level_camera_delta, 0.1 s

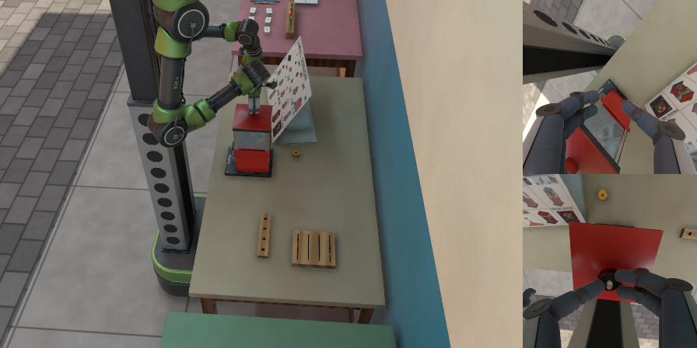R -32 1241 1473, -3 100 5, 10 5 -99, 12, tips 0 -15 129, 12 15 131, -12 15 131. L -67 1270 1648, -31 92 -23, 77 39 51, 32, tips 0 25 145, 12 -24 146, -12 -24 147. Base. Camera 1538, 0 74 68, 100 0 0

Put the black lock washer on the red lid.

R500507500500500500488t500504498i500498499m500498498 L500500500500500500499t500500500i500500501m500500500 B500500500
